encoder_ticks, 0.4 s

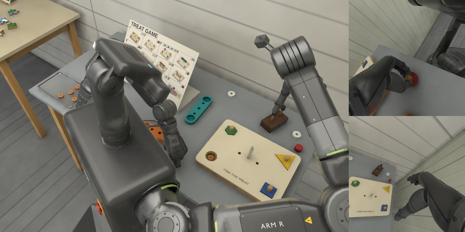R joints 115 34 -73 102 -99 101 -114, 456 -112 459, 0 0 -100, 100 0 0, 96, tips 15 -12 123, 21 106 124, 4 106 125, -13 107 122, -28 104 102. L joints 67 59 -107 132 72 -38 -28, 218 117 28, 0 0 -100, 14 99 0, 9, tips 15 -35 124, 24 -60 125, 6 -59 125, -10 -41 57, -21 -41 51. Torso joints 327. Base. Camera -97 -394 1010, 35 55 -76, 85 -53 1
3355,2438,1212,3213,923,3196,750,96,15,-12,123,21,106,124,4,106,125,-13,107,122,-28,104,102,2814,2722,833,3547,2866,1617,1728,9,15,-35,124,24,-60,125,6,-59,125,-10,-41,57,-21,-41,51,327,0,0,2048

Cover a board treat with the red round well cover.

3355,2438,1213,3214,923,3196,750,96,15,-12,123,21,106,124,4,106,125,-13,107,122,-28,104,102,2819,2723,836,3553,2870,1612,1731,0,16,-43,121,23,-54,124,6,-56,124,-10,-42,56,-21,-41,51,327,0,0,2048
